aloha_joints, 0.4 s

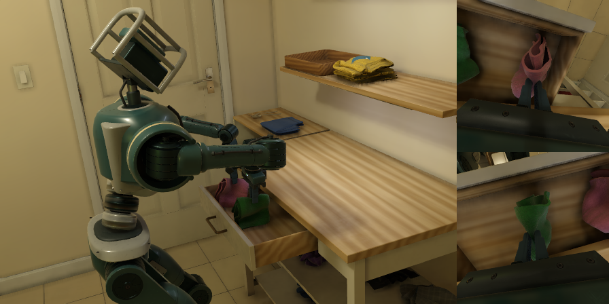R joints 80 -1 -103 79 83 -68 82, 412 110 778, 0 13 -99, 0 99 13, 10. L joints 56 62 -74 112 62 -86 49, 410 311 780, 6 14 -99, 1 99 14, 8. Torso joints 345. Base. Camera -151 -1356 1524, 30 89 -33, 93 -34 -9
[0.970, 1.076, -1.289, 1.948, 1.079, -1.506, 0.853, 0.07, 1.394, -0.023, -1.797, 1.378, 1.453, -1.187, 1.431, 0.09, 0.345, 0.000, 0.000, 0.000]

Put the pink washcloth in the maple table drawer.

[0.958, 0.984, -1.329, 1.930, 0.994, -1.555, 0.922, 0.04, 1.355, 0.079, -1.808, 1.457, 1.406, -1.107, 1.417, 0.05, 0.345, 0.000, 0.000, 0.000]
